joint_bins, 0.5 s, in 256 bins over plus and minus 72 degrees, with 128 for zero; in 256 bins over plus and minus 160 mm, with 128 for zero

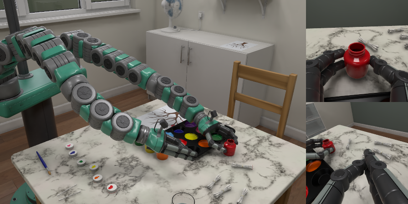R joints -16 24 22 13 88 13 -29, 976 -214 843, 84 40 -36, 39 -91 -10, 0, tips 0 17 141, 12 21 158, -12 21 158. L joints -14 34 4 2 84 6 -2, 1073 -21 773, 85 -41 -33, -44 -89 -5, 40, tips 0 29 146, 12 -29 147, -12 -28 146. Camera 1228 -961 1389, -41 80 -43, 89 46 0

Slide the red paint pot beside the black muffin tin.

113 133 126 123 159 123 151 0 128 128 128 128 128 128 128 128 128 133 129 125 126 115 128 141 51 128 128 128 128 128 128 128 128 128
